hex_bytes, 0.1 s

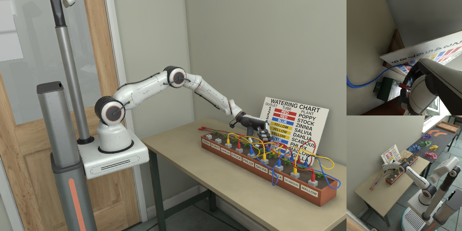R 404 705 1388, 1 61 -80, 100 0 1, 0, tips 24 50 155, 26 80 158, 9 62 96, -14 59 86, -30 57 78. Base. Camera 1558, -3 33 94, 100 10 0

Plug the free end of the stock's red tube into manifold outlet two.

800800800800800800FFF8008008008008008008008008007FB8057F47F87FE7F1800800800
